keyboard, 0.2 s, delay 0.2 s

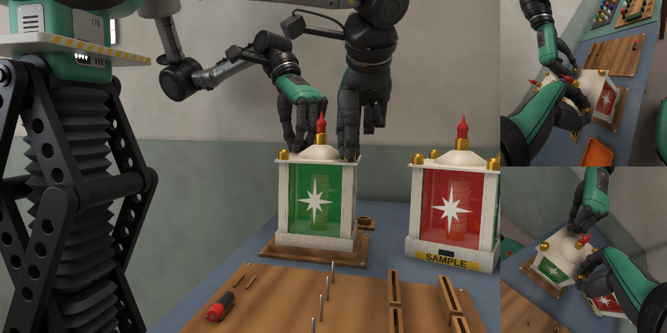R 153 55 612, 0 100 -1, 15 1 99, 9, tips 16 35 124, 23 59 125, 6 59 124, -9 40 59, -21 40 53. L 86 55 746, 0 100 0, -50 0 87, 9, tips 15 -34 124, 24 -59 125, 6 -58 125, -10 -40 59, -21 -40 54. Base. Camera 1028, 0 13 99, 100 0 0

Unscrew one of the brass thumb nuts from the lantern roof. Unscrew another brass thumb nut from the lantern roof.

R> w1 q11 x9 thumb -1 0 1 L> w1 q11 x9
